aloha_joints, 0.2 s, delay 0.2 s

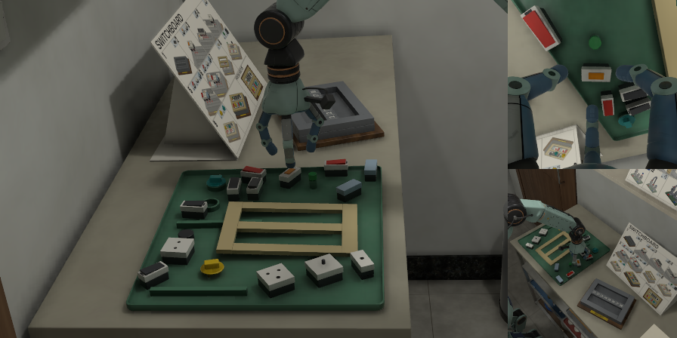R joints 15 29 98 3 46 -49, 484 -128 71, -1 1 -100, 85 53 -1, 66, tips 0 -42 147, 35 20 147, -35 20 147. Torso joints 267. Base. Camera 347 1328 770, 13 -89 -45, -99 -10 -9
[0.256, 0.503, 1.702, 0.057, 0.807, -0.849, 0.46, 0.000, -0.042, 0.147, 0.035, 0.020, 0.147, -0.035, 0.020, 0.147, 0.267, 0.000, 0.000, 0.000]

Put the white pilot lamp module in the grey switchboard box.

[0.257, 0.498, 1.708, 0.057, 0.804, -0.851, 0.46, 0.000, -0.041, 0.147, 0.036, 0.020, 0.147, -0.036, 0.020, 0.147, 0.267, 0.027, 0.007, -0.021]
